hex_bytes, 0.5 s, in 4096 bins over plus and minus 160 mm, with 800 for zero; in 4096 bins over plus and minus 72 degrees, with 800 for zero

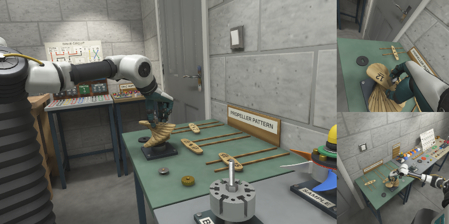R -51 208 756, -2 100 3, 56 -1 83, 32, tips 15 22 124, 24 69 125, 6 69 125, -10 43 56, -22 42 51. Base. Camera 322, -2 22 97, 100 7 0

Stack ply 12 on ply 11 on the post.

7FE8027F98008008008147FB7378168098BA8108018AB80C8027F68287F97F8823800800800
